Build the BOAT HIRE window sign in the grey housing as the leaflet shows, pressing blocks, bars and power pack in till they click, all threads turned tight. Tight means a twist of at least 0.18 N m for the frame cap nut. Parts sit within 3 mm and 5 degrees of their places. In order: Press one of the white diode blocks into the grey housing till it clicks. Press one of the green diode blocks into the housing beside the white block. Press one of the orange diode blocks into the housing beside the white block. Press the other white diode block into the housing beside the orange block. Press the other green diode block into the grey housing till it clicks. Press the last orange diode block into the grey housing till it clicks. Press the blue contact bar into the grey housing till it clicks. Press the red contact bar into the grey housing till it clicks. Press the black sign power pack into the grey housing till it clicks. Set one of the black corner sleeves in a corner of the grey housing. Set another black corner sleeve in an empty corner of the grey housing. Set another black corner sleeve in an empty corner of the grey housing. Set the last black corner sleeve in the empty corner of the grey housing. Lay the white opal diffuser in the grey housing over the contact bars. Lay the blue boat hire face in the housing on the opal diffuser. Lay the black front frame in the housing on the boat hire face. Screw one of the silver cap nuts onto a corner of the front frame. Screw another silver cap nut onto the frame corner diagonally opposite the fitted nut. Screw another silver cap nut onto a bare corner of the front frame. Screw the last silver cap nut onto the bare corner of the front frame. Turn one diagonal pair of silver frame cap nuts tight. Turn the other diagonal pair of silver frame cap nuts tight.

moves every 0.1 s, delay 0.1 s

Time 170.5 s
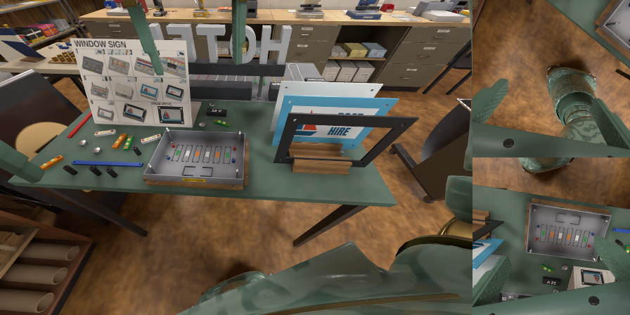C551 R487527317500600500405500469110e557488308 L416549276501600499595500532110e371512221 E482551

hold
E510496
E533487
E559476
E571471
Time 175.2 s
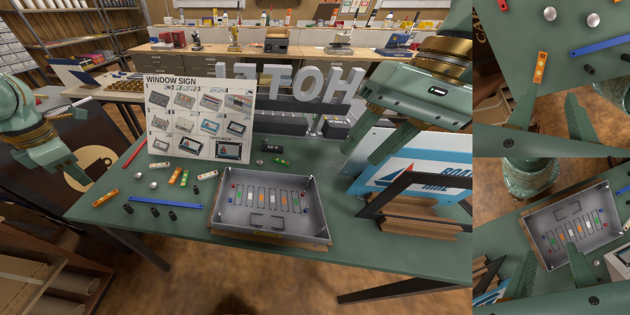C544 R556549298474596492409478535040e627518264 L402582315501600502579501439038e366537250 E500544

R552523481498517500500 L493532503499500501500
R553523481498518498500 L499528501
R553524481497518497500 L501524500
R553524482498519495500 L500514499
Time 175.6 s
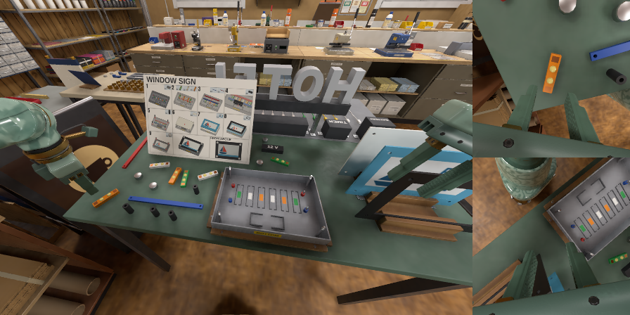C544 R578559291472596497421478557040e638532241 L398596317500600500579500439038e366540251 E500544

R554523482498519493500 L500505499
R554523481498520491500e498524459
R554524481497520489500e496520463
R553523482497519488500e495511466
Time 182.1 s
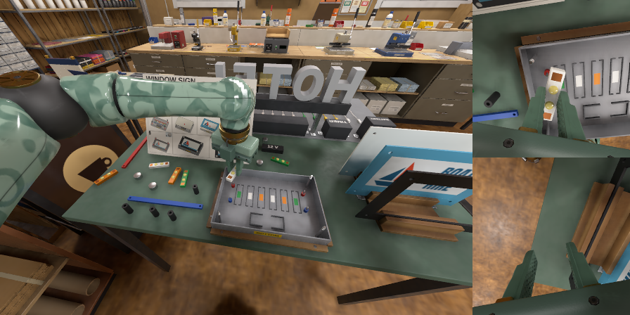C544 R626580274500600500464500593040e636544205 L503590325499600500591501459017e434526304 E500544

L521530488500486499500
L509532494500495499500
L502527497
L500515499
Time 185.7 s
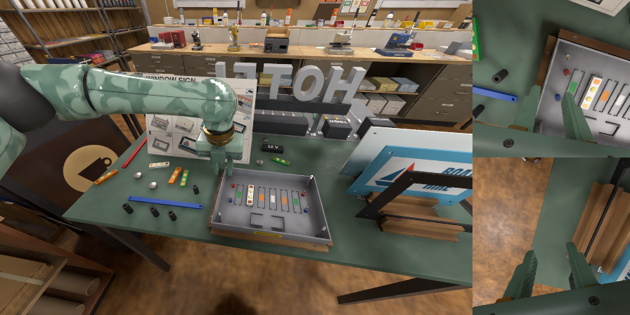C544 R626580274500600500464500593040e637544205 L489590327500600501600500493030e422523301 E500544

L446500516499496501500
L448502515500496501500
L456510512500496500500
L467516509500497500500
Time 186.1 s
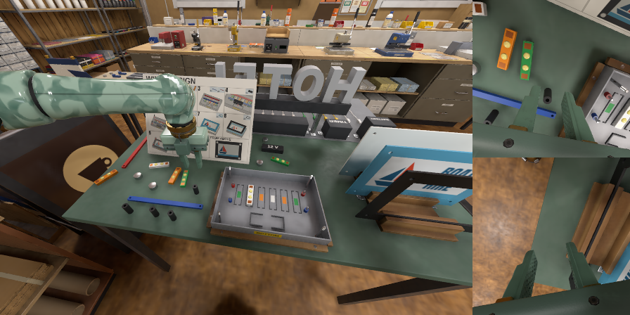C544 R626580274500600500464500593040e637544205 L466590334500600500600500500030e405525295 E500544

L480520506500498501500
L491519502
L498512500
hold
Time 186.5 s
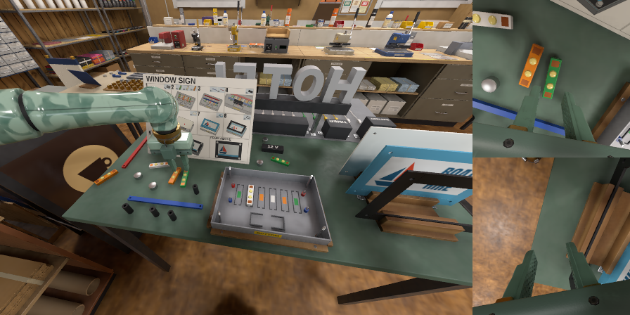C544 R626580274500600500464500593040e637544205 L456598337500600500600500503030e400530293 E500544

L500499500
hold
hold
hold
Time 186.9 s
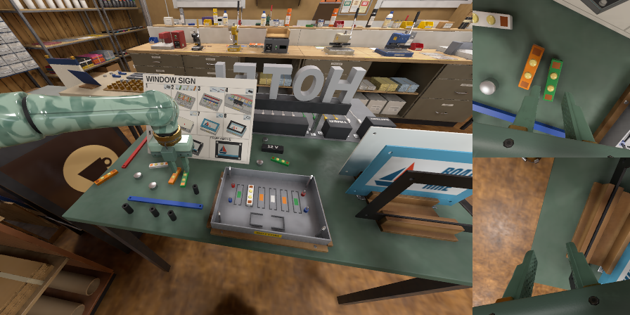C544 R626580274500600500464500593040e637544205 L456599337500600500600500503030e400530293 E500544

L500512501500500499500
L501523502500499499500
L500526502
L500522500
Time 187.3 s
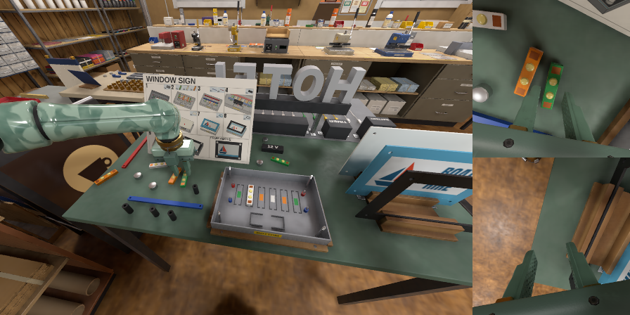C544 R626580274500600500464500593040e637544205 L456605338501600500600499504030e400534293 E500544

L500512499
L500504499
hold
L500499500500500500470
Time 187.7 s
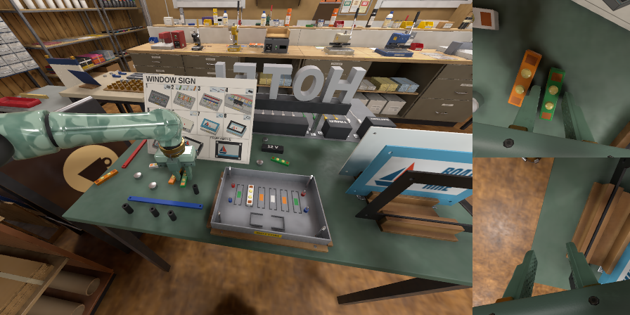C544 R626580274500600500464500593040e637544205 L456610338501600500600499504030e400537294 E500544

L500499500
hold
hold
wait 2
L500486500
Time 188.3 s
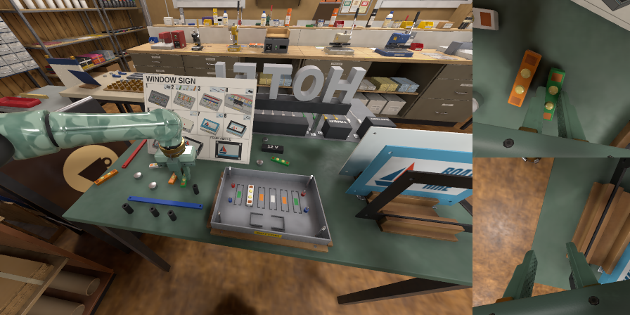C544 R626580274500600500464500593040e637544205 L456610338501600500600499504017e400537294 E500544

L501471500
L505461498
L511458496
L526467491500503500500
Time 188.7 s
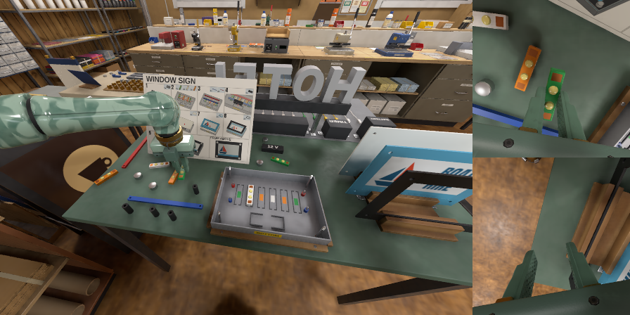C544 R626580274500600500464500593040e637544205 L458597337501600500600499504017e400531293 E500544

L540480486500505500500
L548491483500506500500
L550497482500506500500
L551499482500506500500
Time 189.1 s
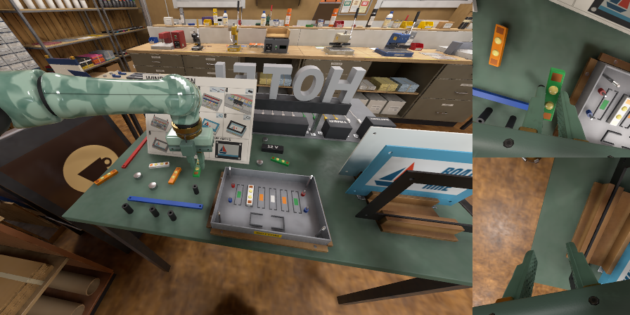C544 R626580274500600500464500593040e636544205 L475590331500600500600500497017e409524297 E500544

L551500482500506499500
L549504482500506499500
L544511484500506500500
L532521489
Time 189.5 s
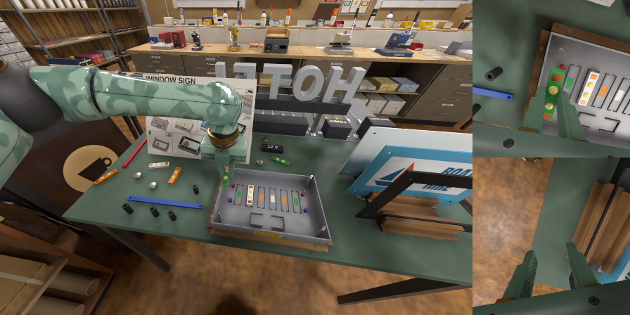C544 R626580274500600500464500593040e636544205 L497591324500600500599500488017e426523302 E500544

L518530493
L507530496
L501524499
L500513500
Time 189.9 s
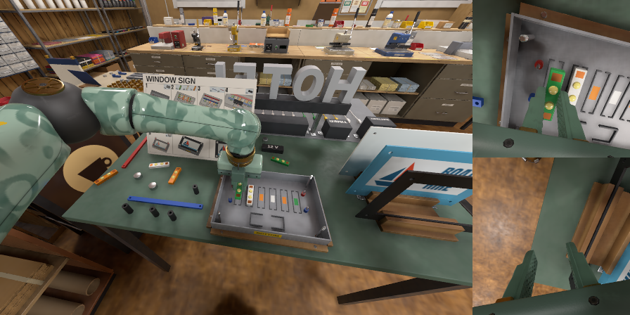C544 R626580274500600500464500593040e637544205 L504603321499600500599501486017e435530304 E500544

hold
hold
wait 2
L499506500
L499511500
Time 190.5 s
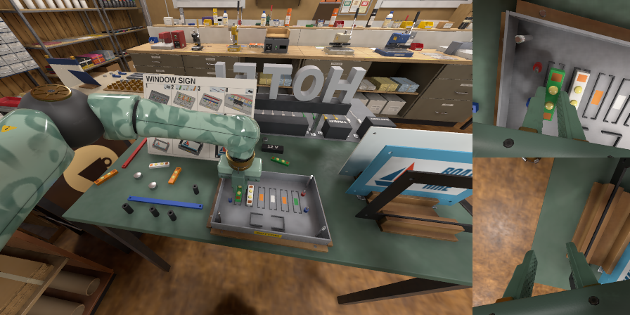C544 R626580274500600500464500593040e637544205 L504605321500600500599500486017e435532305 E500544

L499512500
L499509500
L500509500
L499511500
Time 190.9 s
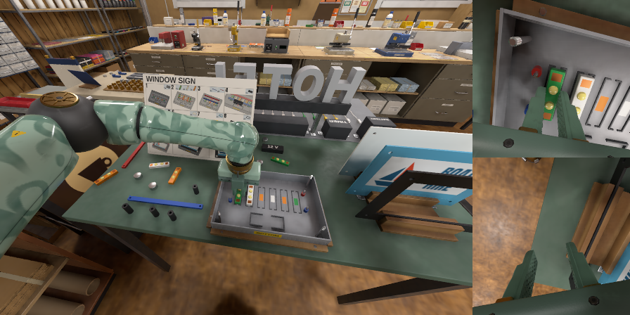C544 R626580274500600500464500593040e637544205 L504609321500600500599500486017e435535305 E500544

L499512500
hold
hold
L499507500
L499502500500500500510
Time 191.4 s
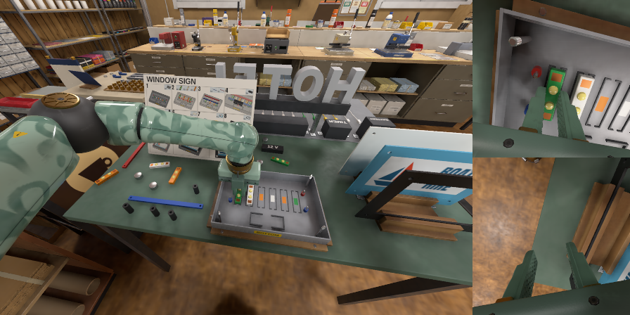C544 R626580274500600500464500593040e637544205 L504609322500600501599500486017e436535306 E500544

L499501500500500500508
L500500499
hold
hold
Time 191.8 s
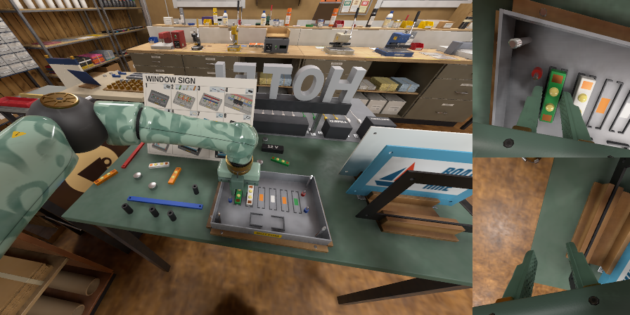C544 R626580274500600500464500593040e637544205 L504610321500600500599500486025e435535305 E500544

hold
L500485500
L499470501500500500513
L493459502
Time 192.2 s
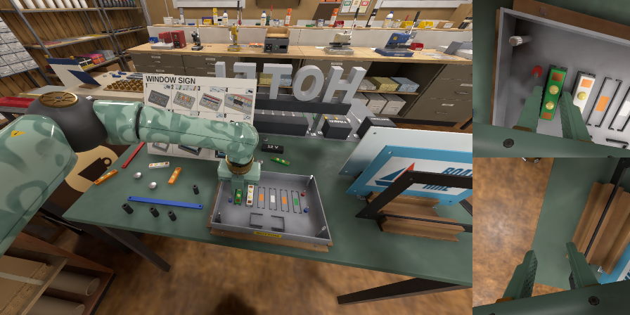C544 R626580274500600500464500593040e637544205 L504607321500600500599500486025e435533305 E500544

L485458504
L470469510
L456484514
L448494516
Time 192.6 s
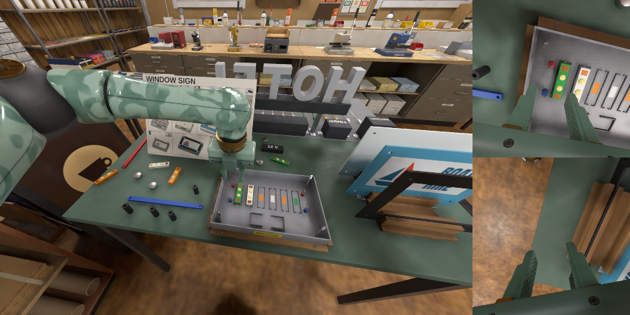C544 R626580274500600500464500593040e636544205 L497591324500600501599500486038e428523303 E500544

L446498517
L446500517500499501500
L446501517
L446501517
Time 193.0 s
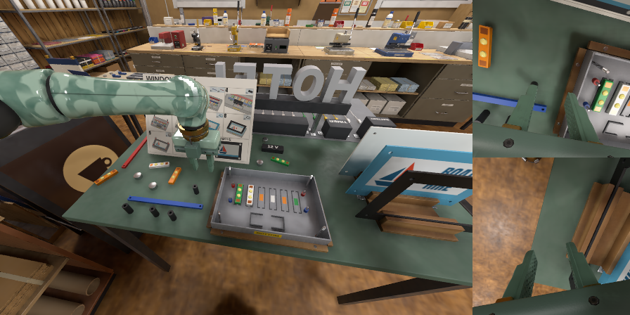C544 R626580274500600500464500593040e637544205 L474590331500600500599500486038e410524297 E500544

L447502517
L455508514
L466516511500499501500
L480520506
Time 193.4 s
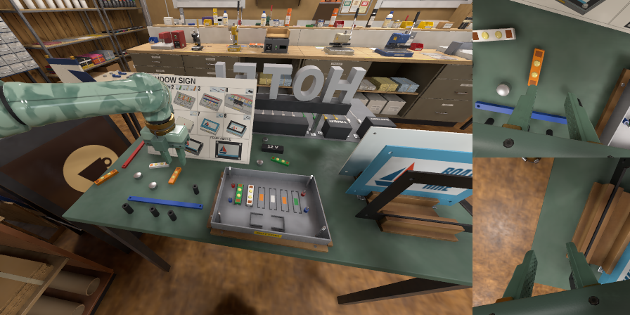C544 R626580274500600500464500593040e637544205 L452591338501600500599499487038e397528291 E500544

L491519502
L497512500
hold
hold
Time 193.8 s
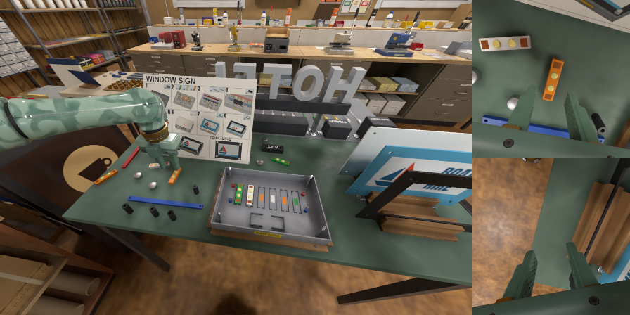C544 R626580274500600500464500593040e637544205 L446599340500600500599500487038e394533290 E500544

hold
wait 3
L501500500
hold
hold
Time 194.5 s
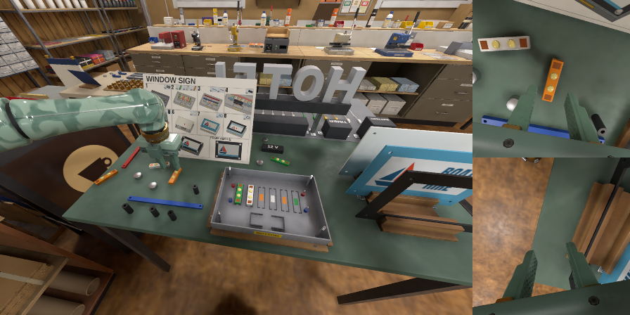C544 R626580274500600500464500593040e637544205 L447599340500600500599500487038e395533290 E500544

hold
L501511501499501500500
L501522502499503499500
L501526502
L500522500
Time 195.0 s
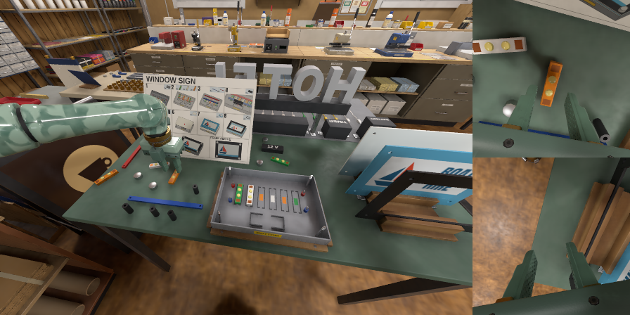C544 R626580274500600500464500593040e636544205 L447604341500600499599499485038e395536291 E500544

L500512499
hold
hold
L500500500500500500462
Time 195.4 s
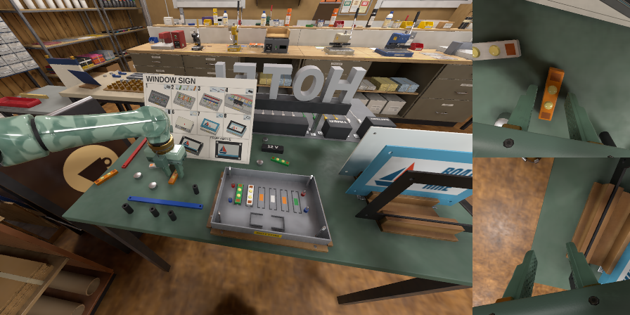C544 R626580274500600500464500593040e637544205 L447610341501600499599499485038e396539291 E500544

hold
hold
hold
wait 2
L499485499
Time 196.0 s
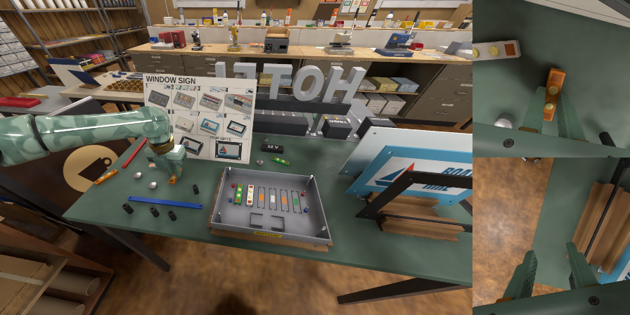C544 R626580274500600500464500593040e637544205 L447610341501600499599499485017e396539291 E500544

L500470499
L506460498
L514457496
L529467492
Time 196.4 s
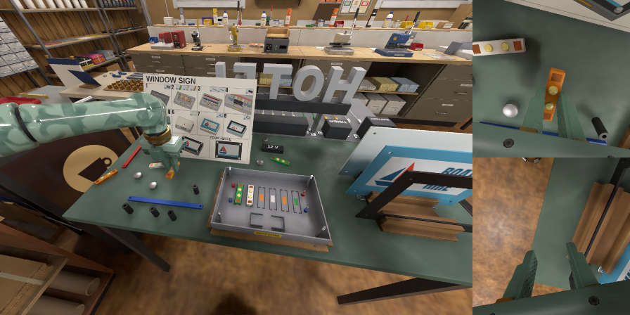C544 R626580274500600500464500593040e637544205 L448599341501600500599499485017e396534291 E500544

L543482487
L551493485
L554497484
L554499484
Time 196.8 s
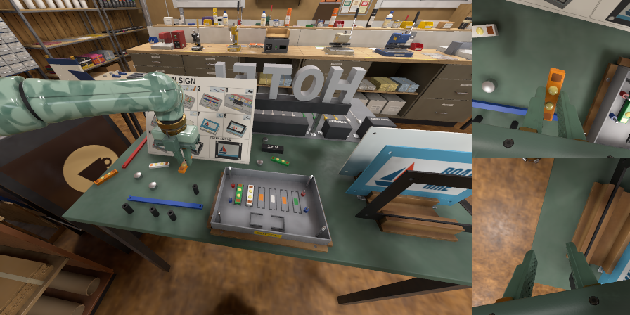C544 R626580274500600500464500593040e637544205 L465590336500600499599500485017e405526295 E500544

L554499484
L554499484
L553499484
L553499484501500499500
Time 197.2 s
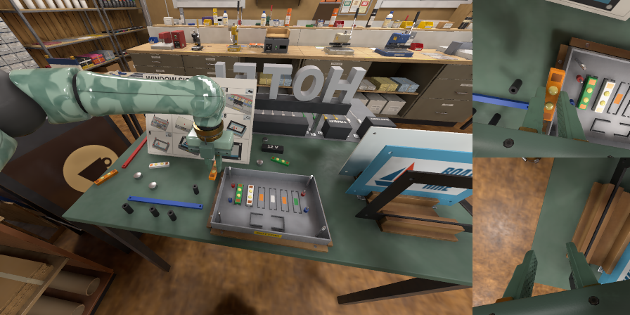C544 R626580274500600500464500593040e637544205 L488590329500600499599500485017e422524301 E500544

L553500484
L552504484
L548509485
L535520489
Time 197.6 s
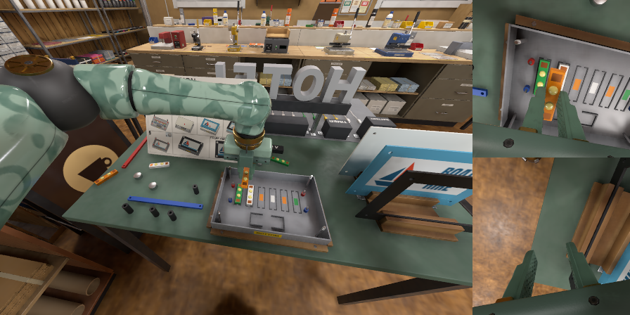C544 R626580274500600500464500593040e637544205 L511590322500600500599500485017e442523303 E500544

L520530494
L508532497
L502526499
L500514500500499500500
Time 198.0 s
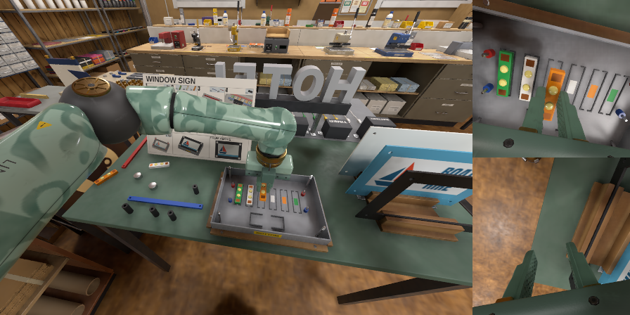C544 R626580274500600500464500593040e636544205 L522602319500600500599500485017e452530304 E500544

L499504500
L499500500500500500500
hold
hold
hold
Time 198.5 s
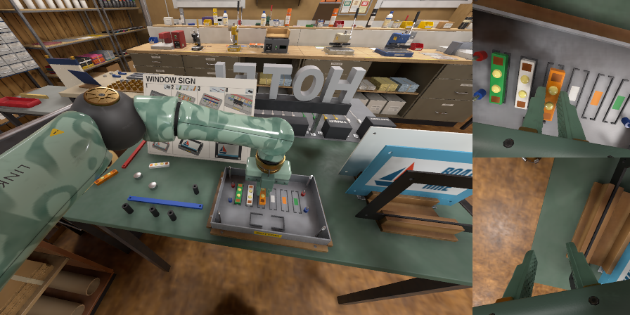C544 R626580274500600500464500593040e637544205 L522605319500600500599500486017e453532304 E500544

L499505499
L498511499501500500500
L498512500
L499509500
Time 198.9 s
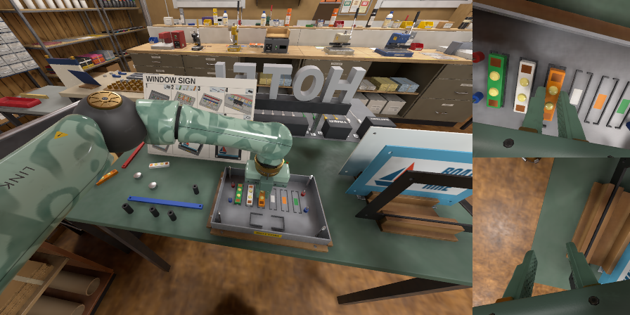C544 R626580274500600500464500593040e637544205 L522609319500600501599500486017e453534304 E500544

L500508500
L500512500
L500513500
hold
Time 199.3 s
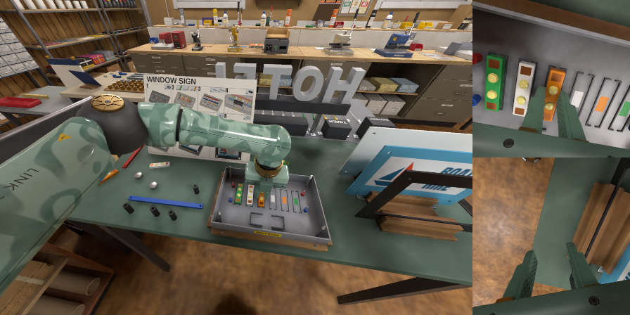C544 R626580274500600500464500593040e637544205 L522609319500600501599500486017e453535305 E500544

hold
L499506500
L499502500499500500510
L500501500500500500508
L500500499
